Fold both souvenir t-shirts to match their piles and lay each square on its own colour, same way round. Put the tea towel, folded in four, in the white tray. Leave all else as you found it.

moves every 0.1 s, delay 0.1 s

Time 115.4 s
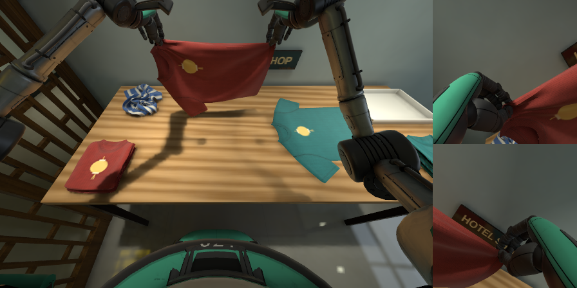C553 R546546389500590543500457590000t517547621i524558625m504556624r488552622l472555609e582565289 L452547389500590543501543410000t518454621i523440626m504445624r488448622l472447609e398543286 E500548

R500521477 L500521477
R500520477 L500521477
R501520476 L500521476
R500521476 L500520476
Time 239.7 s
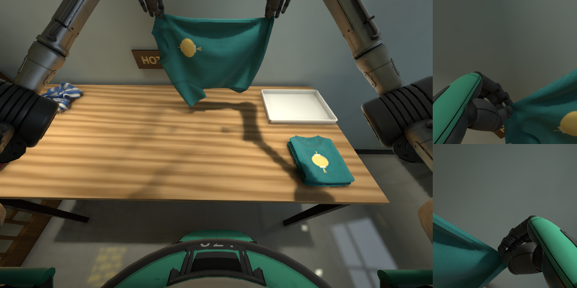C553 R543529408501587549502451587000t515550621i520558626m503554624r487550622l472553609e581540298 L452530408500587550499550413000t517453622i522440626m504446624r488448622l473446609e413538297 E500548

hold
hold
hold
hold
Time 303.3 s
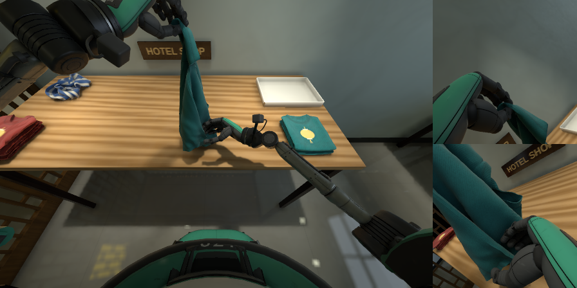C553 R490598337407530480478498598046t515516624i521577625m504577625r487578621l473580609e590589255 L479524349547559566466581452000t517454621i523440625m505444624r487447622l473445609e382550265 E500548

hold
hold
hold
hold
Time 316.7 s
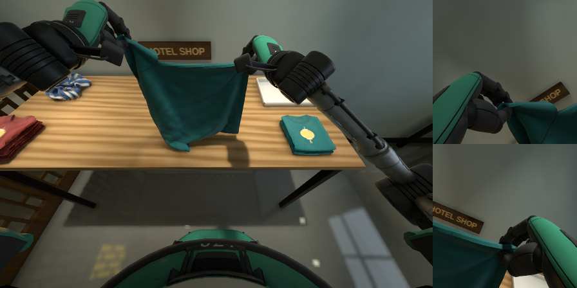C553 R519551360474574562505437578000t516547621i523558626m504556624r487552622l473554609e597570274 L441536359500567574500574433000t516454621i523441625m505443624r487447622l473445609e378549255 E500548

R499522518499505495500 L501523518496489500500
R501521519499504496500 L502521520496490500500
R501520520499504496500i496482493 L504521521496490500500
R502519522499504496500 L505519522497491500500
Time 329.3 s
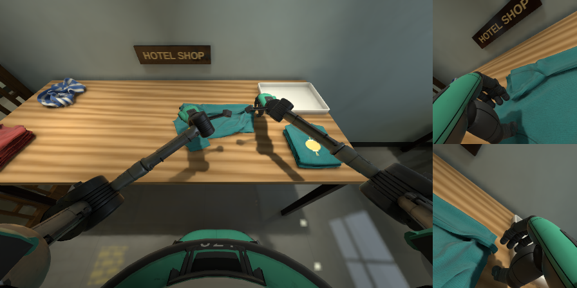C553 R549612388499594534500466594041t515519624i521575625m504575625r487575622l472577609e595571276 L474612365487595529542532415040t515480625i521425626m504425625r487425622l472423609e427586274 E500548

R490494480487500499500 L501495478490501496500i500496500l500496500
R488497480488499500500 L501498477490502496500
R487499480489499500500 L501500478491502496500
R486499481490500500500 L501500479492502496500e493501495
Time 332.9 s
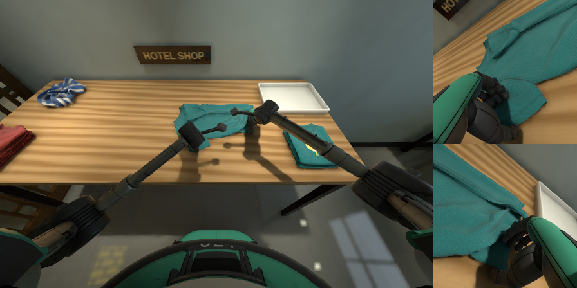C553 R540624370501600503513496599046t515516624i521577625m504577625r487578622l472580609e591573277 L476624344499600503536503407047t515484625i521422626m504422625r487422622l472420609e421591264 E500548

R499503500 L500503500
R499503500 L500503500
R500504500 L500503500
R500505500t501503500i500498500m500498500r500498500l500498500 Lt501497500i500502500m500502500r500503500l500502500
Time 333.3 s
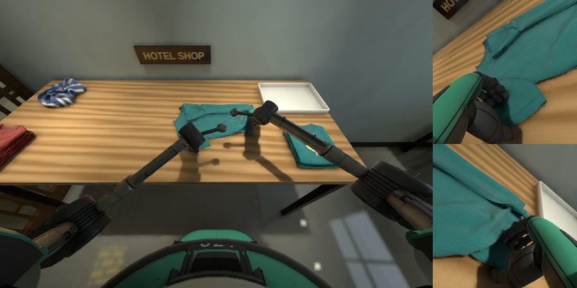C553 R540625370501600504513496599046t514516624i521577625m504577625r487578622l472580609e590574277 L476625344499600503536503407047t514484625i521423626m504422625r487422622l472420609e421591264 E500548

Rt501507500i500497500r500494500l500494500 L499503501t501490498i500506499m500503499r500506500l500506500
R501505501t502516498i500492499m500496499 L499504502t502479496i500511498m500506499
R501504502t503525495i500488498m500494499r500495500l501496500 Lt503469491i500516496m500509498r500505500l500505500
R501504503500501500500t503527493i499487497m500493498r500497500l501497500 L500502502t502474492i500515497m500509498r500504500l500504500
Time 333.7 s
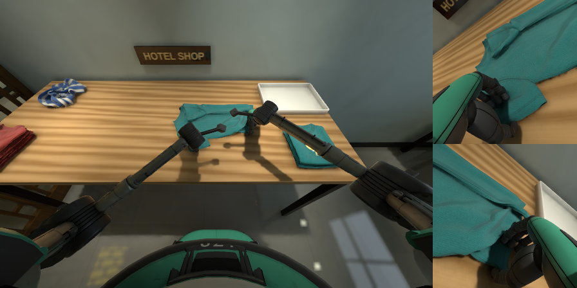C553 R540625371501600503513497599035t515523624i521572625m504574625r487572622l472574609e590574278 L476626345499600503536503407027t516470622i521430624m504427624r487427622l472426609e421591264 E500548

Rt502524491i499486496m500491498r500495500l500495500 L500502502t501484495i500512498m500508499r500506500l500506500
R501503501t501514495i500489498m500492499r500494500l500494500 L500502501t500496500m500506500r500506500l500506500
R501503501t500506499m500494500r500494500l500494500 L500502501t500500502i500505500r500507500l500507500
Ri500493499m500496500r500495500l500495500 L499503501t500502502i500504500m500503501r500506500l500506500
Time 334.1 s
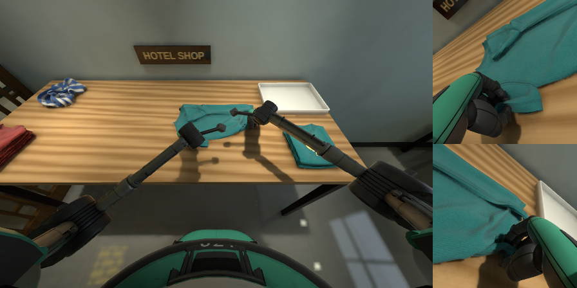C553 R540625371500600504514496599001t517546618i521561623m504564623r487566622l472568609e589574278 L475626345499600503536504407001t517454618i521440623m504436623r487434622l472432609e421591264 E500548

R500504501t500504499m500496500r500495500l500495500 L499503502t499504502i500502500m500501501r500505500l501505500
R500504502t500503499r500496500l500496500 Lt499503502m500501501r500504500l501504500
R501504502t499503500i500494499r500497500l500497500 L500504501t499504502
R501504502t500506498i500492498m500497500r500498500l500498500 L499504502t500500501i500501500m500501500l500502500
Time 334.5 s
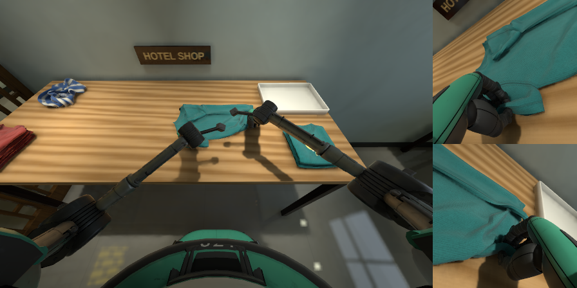C553 R540625372500600504514496599000t517545619i521560623m504561623r487560622l472562609e589574278 L475626346499600504536504407003t516458621i521442623m504439624r487441622l473439609e421591265 E500548

R501505502t501513495i500489497m500495499r500498500l500498500 Lt501491497i499506499m500503500r500501500
R501505502t501515493i499488496r500498500l500498500 L499503502t502484493i499509497m500505499r500501500
R501505502m500495499 L499504502t502482491i499511496m500506498r500502500l500501500
R501505502t501516493i499487496r500498500l500498500 L499504502t502481491i500512496m500506498r500502500l500502500
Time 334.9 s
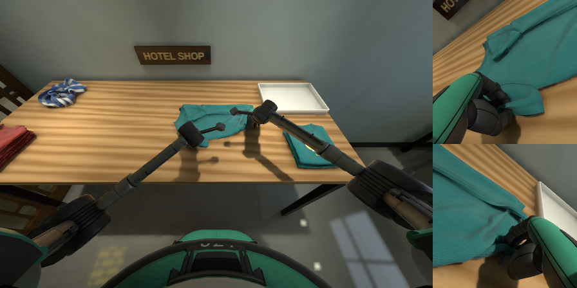C553 R540625373500600504513496599000t517545620i520559624m504558623r487558622l472560609e589574279 L475626347499600503536504407000t516457621i520443623m504442623r487442622l473440609e421591265 E500548

R501505502m501495498 L499503502
R501505502t502517492i500486495m501495498r500498500l500498500 L499504502r500502500l500502500
Rt502518492i500485495m500494498r500498500l500498500 L499504502t502480490i499513495m501505498r500502500l500502500
R501505501m500494498
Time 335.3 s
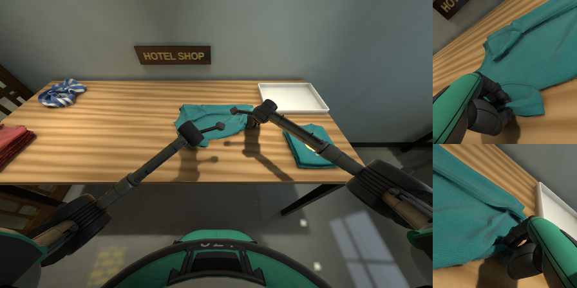C553 R540625374500600504514496599000t517545620i520559625m504557624r487556622l472558609e588574279 L475626347499600504536504407000t516457621i521443624m504443623r487445622l472443609e421591265 E500548

hold
Rt502520491i499484494m501494498r500498500l501498500 L500503501r500501500
hold
R501505500m500493497
Rt502520490i500483493r500499500l500499500 Li499514495
hold
Lt503479490m500505499l500501500
Lm500506499
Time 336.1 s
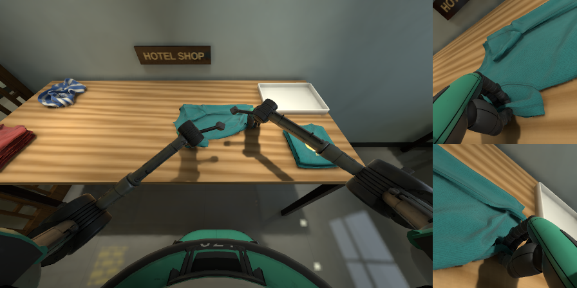C553 R540625373500600504513496599000t517545621i520559625m504557624r487553622l473555609e589574279 L475626347499600503536504407000t516457621i521444624m504444624r487446622l472444609e421591265 E500548

R501505500 Lr500501500
R504502498 L498501500500501501500t503478490i499515495m500506498l500501500
R508499495 L497498497500502501500i499515494r500502500
R512495491i500482493m501493497 L495494494500504501500t503477489m500506497l500502500
R513491487500500499500 L494490490501506500500i500516493m501507497
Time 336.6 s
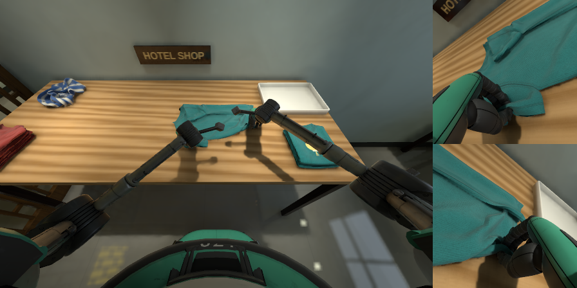C553 R543624371500600503514496599000t517545621i521559625m504556624r487553622l473555609e592573276 L474624345498600504533504406000t515457622i520443625m504445624r487448622l472446609e419590263 E500548

R512489483t502521490 L494489487501508500500r500501500
R509491480501499500500m500493497r500499500l500499500 L495491484501508501500
R507494479501498500500 L495493482501508501500t503477488
R505497478501497500500 L496496480501508500500
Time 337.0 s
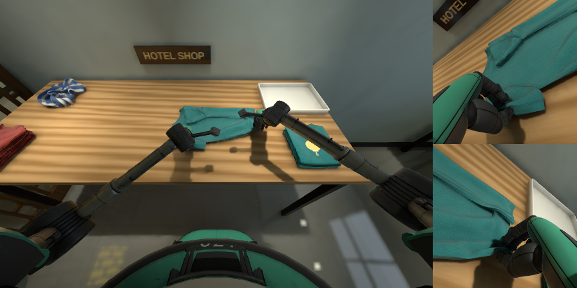C553 R547620363501600505512495599000t518545622i523559626m504556624r487552622l472554609e599572271 L471621339498600506522506403000t516457622i521444625m505445624r487449622l472447609e412589259 E500548

R503498477501497500500t501521489i497481493 L496497480501507500500
R501498476500496500500 L496498479501507500500
R501499477500496500500m500493497r500499500 L497499479500507500500
R501499477500496500500t502522489i499481492m500493497l500499500 L498499479500507500500
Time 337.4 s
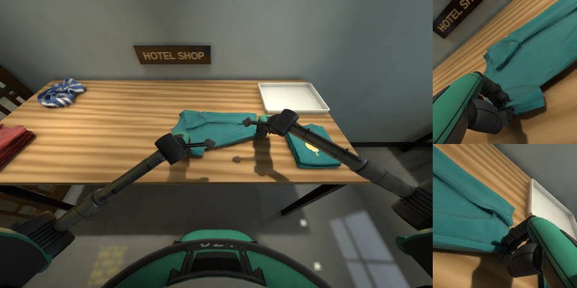C553 R548620353501600507507493600000t517545622i520559626m504555624r487552622l472554609e606570264 L470620330499600507511507401000t517457622i521444625m505445624r487449622l472447609e404587253 E500548

R501500477500495500500 L499500478499506500500e484493489
R500500478499495500500i499480492m501493497 L499500478499506500500
R500500481499497500500e511491491 L499500482500505500500
R500500486500498500500m501492497 L500500487500504500500
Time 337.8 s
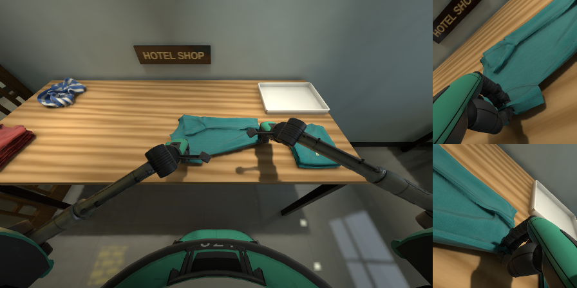C553 R548620344500600506501494600000t516545622i519559626m504555625r487551622l472553609e611567259 L469619322500600507503507400000t517456622i521443625m505445624r487449622l472447609e398584248 E500548

R501500493r500499500 L500500493
Rl500499500
Rt503523488
R500500501499500500500
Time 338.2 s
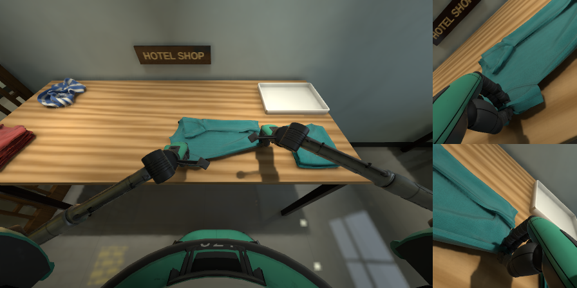C553 R548620342500600507500493600000t516545622i519559626m504554625r487550622l472552609e612566257 L470620320500600507501507400000t517456622i521443625m505445624r487449622l472447609e397584247 E500548

hold
R500499500
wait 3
R501500500
hold
hold
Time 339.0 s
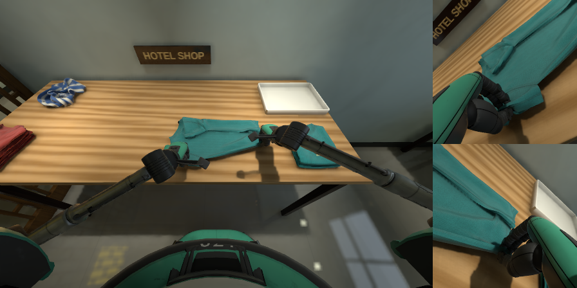C553 R548620342500600506500494600000t516545622i519559626m504554625r487550622l472552609e612566258 L470620320500600507501507400000t517456622i521443625m505445624r487449622l472447609e397584247 E500548

R500499500
hold
L500497501
R500498500 L500493503499500500500
R500497501499500500500 L500487506
R500495501 L500482509498500500500
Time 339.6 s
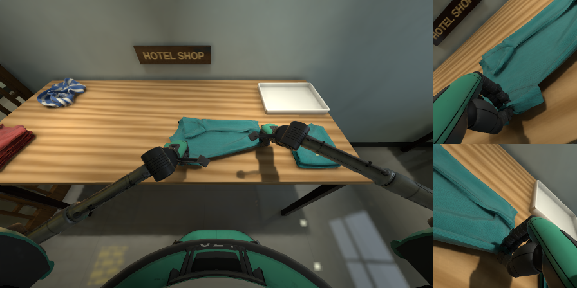C553 R548619342500600505500495600000t516545622i519559626m504554625r487550622l472552609e612566258 L470617321500600506501506400000t517456622i521443625m505445624r487449622l472447609e398584249 E500548

R500495501498500500500 L500479512497500500500
R500495502497500500500 L500480514497501500500
R500495503497500500500 L500481516497501500500
R500495503497500500500 L500483518497500500500
